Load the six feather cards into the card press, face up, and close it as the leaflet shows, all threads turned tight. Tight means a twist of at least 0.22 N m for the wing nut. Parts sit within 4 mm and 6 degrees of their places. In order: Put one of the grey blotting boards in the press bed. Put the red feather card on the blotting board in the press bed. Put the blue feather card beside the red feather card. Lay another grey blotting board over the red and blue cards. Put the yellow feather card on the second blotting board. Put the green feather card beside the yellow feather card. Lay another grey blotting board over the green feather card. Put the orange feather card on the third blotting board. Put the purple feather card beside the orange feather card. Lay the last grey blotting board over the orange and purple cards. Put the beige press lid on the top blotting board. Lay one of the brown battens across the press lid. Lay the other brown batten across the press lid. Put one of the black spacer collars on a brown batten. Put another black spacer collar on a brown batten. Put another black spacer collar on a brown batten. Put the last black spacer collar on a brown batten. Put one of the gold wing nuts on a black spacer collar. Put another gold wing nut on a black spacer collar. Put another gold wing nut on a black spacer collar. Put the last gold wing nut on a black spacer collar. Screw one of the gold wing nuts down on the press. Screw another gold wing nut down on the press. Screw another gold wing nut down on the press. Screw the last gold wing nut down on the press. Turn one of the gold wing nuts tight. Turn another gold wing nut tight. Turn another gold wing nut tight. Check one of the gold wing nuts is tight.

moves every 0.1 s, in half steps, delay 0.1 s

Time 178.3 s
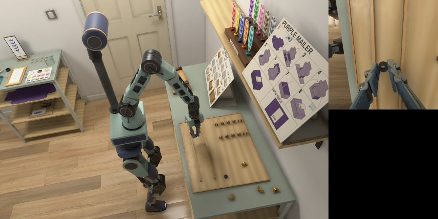C547 R511827494501600499590499543020e463682494

R491488624502462500500
R491488626500460500500
R491488626500460500500
R489488626502462502500
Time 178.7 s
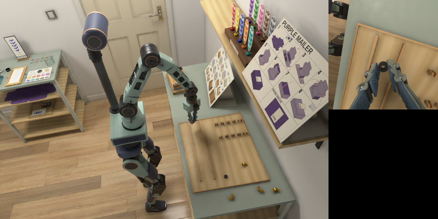C547 R509824522502600499573499568020e461682505

R491488624502462502500
R492490622502462500500
R491490624502460500500
R491488626500460500500
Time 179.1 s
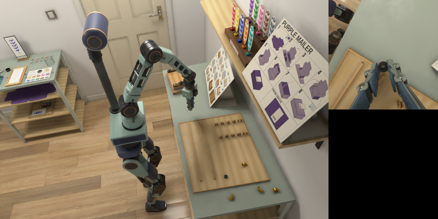C547 R506822549501600499551500586020e461684516

R491488624500460500500e516522545
R492488622502462498500e518526543
R491488626502462500500
R489490624502462500500
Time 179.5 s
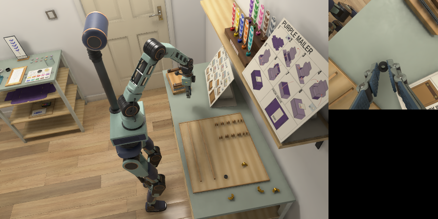C547 R504819577501600499522501598020e465689527

R489490626502460500500
R492488622502462498500
R492490620502462498500
R493502596500470500500
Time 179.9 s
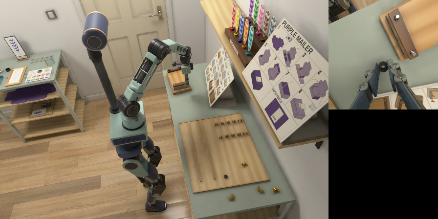C547 R502816604501600499493501600020e468698539

R495512564500478500500
R497510534502488500500
hold
hold
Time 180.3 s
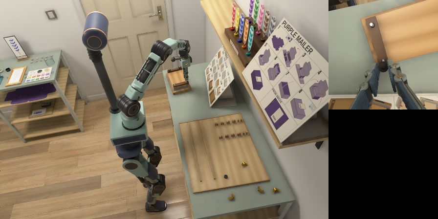C547 R501818620501600499475501597020e470706549

hold
hold
hold
R500506498500500502500
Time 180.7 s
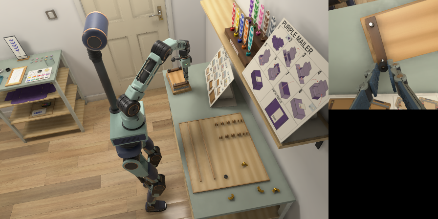C547 R501817620501600500475500597020e470706548

R500510498499500504500
R500512498499502504500
R500510500
R500508500
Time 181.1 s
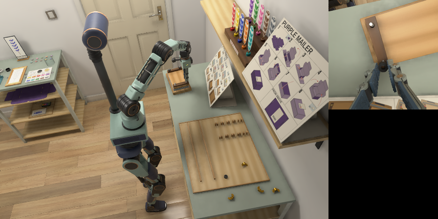C547 R501819619499600499476500597020e471708549

R500508500
R500508500
R500508500
hold
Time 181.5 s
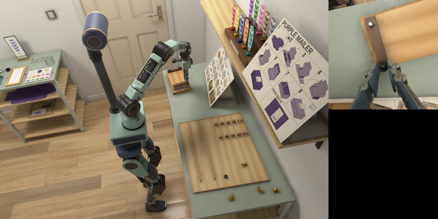C547 R501821619499600499476500597020e471708549

hold
hold
R500514500
R500524500
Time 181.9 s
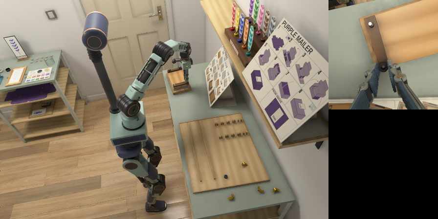C547 R501822619499600500476500597020e471709549

R500518500
R498506500502500500513
hold
hold
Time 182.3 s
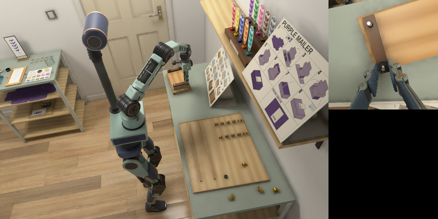C547 R501825619499600500476499597028e472710550

hold
hold
hold
R507470481498512500500
R512444455498526500500e491454460
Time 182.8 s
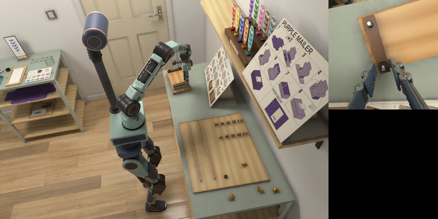C547 R501824619499600500477500597033e472710550

R521450420500542500500e490442440
R529474387500556500500e487440432
R535490374498562500500e487448434
R533498373498562500500
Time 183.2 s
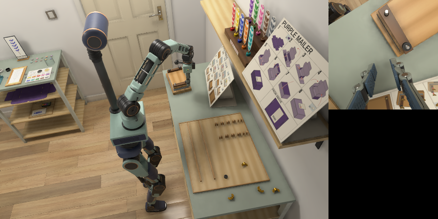C547 R506816599499600500512500599033e469698538

R533504373498562500500
R533508373498562500500
R533508375498560500500
R533508373498562502503
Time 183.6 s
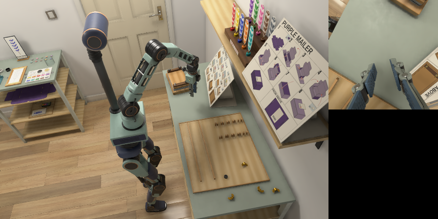C547 R513817572500600500556500583033e466690526

R533508371498562502500
R533510373498562500500
R531510371498562500500
R531508375498560500500e508496457
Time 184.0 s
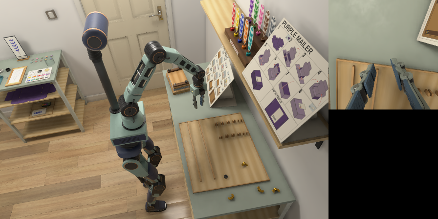C547 R521819543499600500588500548036e466686516

R533508373498562500500
R533508371498562500500
R533510375498560500500
R533510375498560498500
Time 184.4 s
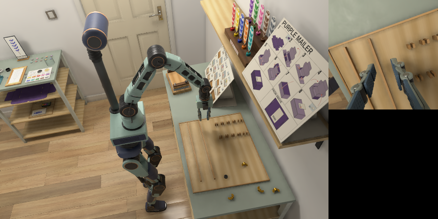C547 R528820515499600500600501503036e468686507

R533510373498562498500
R531508375498560500500
R531508375498560500500
R531508375498562500500
